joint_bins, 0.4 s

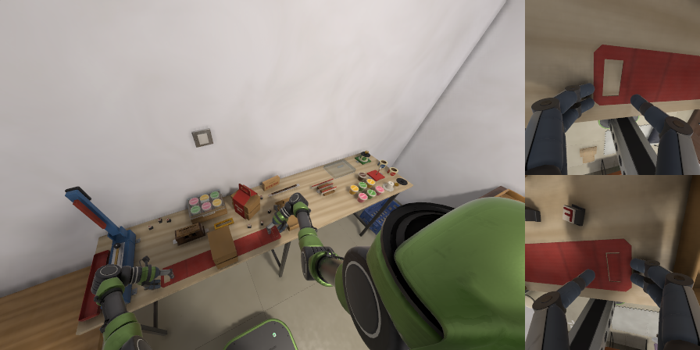R joints 23 19 59 49 -101 66, 527 -289 844, 0 24 -97, 0 -97 -24, 50, tips 0 -34 146, 12 33 147, -12 33 147. L joints 25 15 65 49 -103 67, 505 292 845, 0 -24 -97, 0 -97 24, 51, tips 0 35 146, 12 -33 147, -12 -33 147. Torso joints 753. Base. Camera 109 -32 1762, 65 -28 -70, -39 -92 0

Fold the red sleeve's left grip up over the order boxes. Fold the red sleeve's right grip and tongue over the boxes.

125 126 131 129 129 131 99 128 128 128 128 128 128 128 128 128 125 126 131 129 129 131 102 128 128 128 128 128 128 128 128 128 128 128 128 128
